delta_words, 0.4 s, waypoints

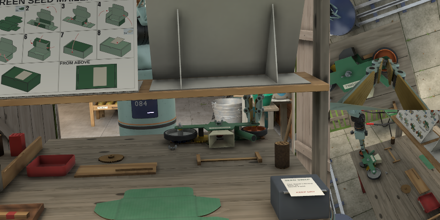R 319 423 1820, 0 100 0, 89 0 -46, 15. Camera 1363, -1 21 98, 100 5 0

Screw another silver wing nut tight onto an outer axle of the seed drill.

R down 1 cw 38 close 14
